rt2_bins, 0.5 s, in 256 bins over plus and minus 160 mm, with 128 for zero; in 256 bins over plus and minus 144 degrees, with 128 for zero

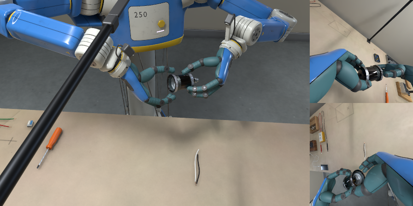R 534 -49 267, -15 97 -20, 45 -11 -88, 58, tips 16 10 124, 21 83 126, 4 84 126. L 525 10 259, -14 -95 -29, -91 1 42, 38, tips 16 -19 124, 21 -71 125, 4 -73 125. Base. Camera 1058 -234 742, -69 19 -70, 27 96 0

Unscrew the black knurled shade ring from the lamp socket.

0 127 129 128 106 177 104 99 128 128 128 128 128 128 128 128 128 127 129 129 130 113 131 193 128 128 128 128 128 128 128 128 128 128 128 128
